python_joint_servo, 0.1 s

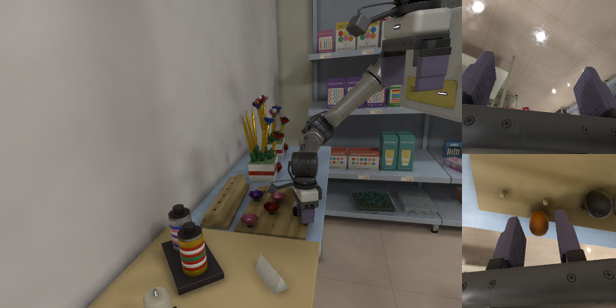R joints 47 12 -77 88 48 -90 68, 447 20 43, 0 0 -100, 5 -100 0, 37. L joints 112 73 -83 130 113 -106 61, 342 327 466, 0 0 -100, 0 -100 0, 94. Torso joints 404. Base. Camera 644 832 525, 2 -95 -30, -100 1 -9
right.servo_j([0.824, 0.204, -1.343, 1.534, 0.839, -1.578, 1.195])
right.gripper.move(0.037)
left.servo_j([1.950, 1.277, -1.457, 2.278, 1.976, -1.853, 1.066])
left.gripper.move(0.094)
torso.move(0.404)
base.move(0.000, 0.000, 0.000)

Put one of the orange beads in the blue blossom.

right.servo_j([0.824, 0.204, -1.342, 1.534, 0.838, -1.579, 1.199])
right.gripper.move(0.035)
